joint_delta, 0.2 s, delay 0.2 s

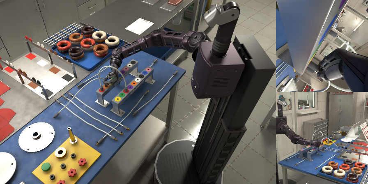R joints 51 55 -66 72 -20 58 -4, 554 -183 135, 79 58 -22, -59 81 0, 0, tips 9 34 104, 19 46 106, 7 42 106, -9 36 47, -18 36 42. Torso joints 752. Base. Camera 447 785 1077, -5 -68 -73, -100 8 0

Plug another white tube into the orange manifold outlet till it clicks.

R498503495501493497503507t504491500i501509500m499512499r500498506l501498506 T499 B500500500
